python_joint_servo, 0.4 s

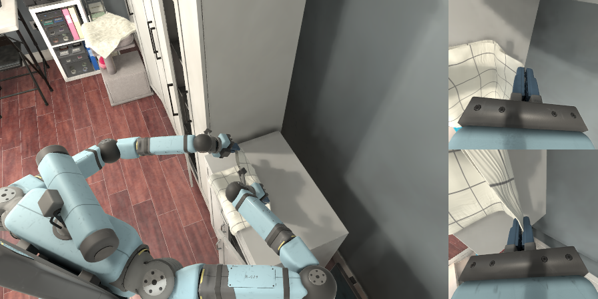R joints 114 72 -124 131 46 -88 17, 500 -446 1035, 49 -48 -73, 52 -51 68, 3. L joints 70 -7 -73 70 36 -52 124, 687 -250 1034, 59 -57 -58, 41 -41 82, 3. Torso joints 288. Camera -128 -565 2162, 55 25 -79, 40 -92 -1
right.servo_j([1.982, 1.259, -2.159, 2.289, 0.802, -1.540, 0.298])
right.gripper.move(0.003)
left.servo_j([1.225, -0.117, -1.271, 1.224, 0.634, -0.916, 2.169])
left.gripper.move(0.003)
torso.move(0.288)

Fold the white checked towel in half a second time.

right.servo_j([1.813, 1.191, -2.186, 2.389, 0.633, -1.610, 0.518])
right.gripper.move(0.000)
left.servo_j([1.082, 0.016, -1.316, 1.445, 0.410, -0.862, 2.319])
left.gripper.move(0.000)
